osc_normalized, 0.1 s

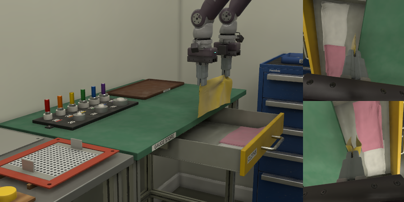R 545 -97 984, 0 1 -100, -100 6 0, 2. L 555 108 983, -1 -1 -100, 100 -5 -1, 3. Base. Camera -35 1430 1262, 50 -83 -23, -86 -52 -1

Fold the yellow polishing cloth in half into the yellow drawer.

[0.000, 0.000, 0.000, 0.000, 0.000, 0.000, 0.99, 0.000, 0.000, 0.000, 0.000, 0.000, 0.000, 0.91, 0.000, 0.000, 0.000]
